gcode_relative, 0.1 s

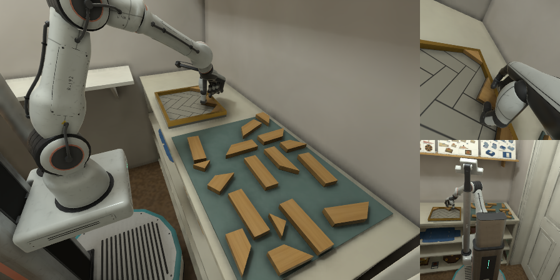R 632 328 871, -2 1 -100, 72 69 -1, 28, tips 24 33 155, 23 100 156, 9 64 89, -15 61 79, -31 60 72. Base. Camera 274 -530 1326, 31 73 -61, 92 -40 0

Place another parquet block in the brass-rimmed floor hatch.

G91 G1 X0.1 Y0.0 Z2.9 A0.0 B0.0 C0.0 S28.1
